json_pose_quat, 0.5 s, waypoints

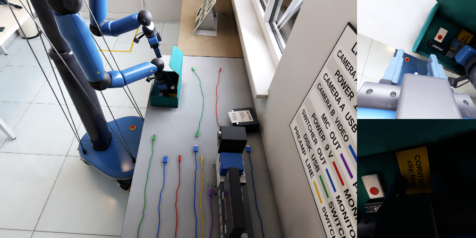R 395 8 762, 26 -2 -97, -4 -100 1, 51. L 324 175 944, 25 6 -97, 24 -97 0, 47. Base. Camera 495 -1004 1720, -3 66 -75, 100 5 1
{"right": {"position": [0.395, 0.008, 0.762], "rotation": [0.007, 0.991, -0.020, 0.131], "gripper": 0.051}, "left": {"position": [0.324, 0.175, 0.944], "rotation": [0.016, -0.984, -0.120, -0.130], "gripper": 0.047}, "base": [0.000, 0.000, 0.000]}

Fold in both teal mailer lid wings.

{"right": {"position": [0.395, 0.008, 0.761], "rotation": [0.006, 0.991, -0.020, 0.131], "gripper": 0.065}}
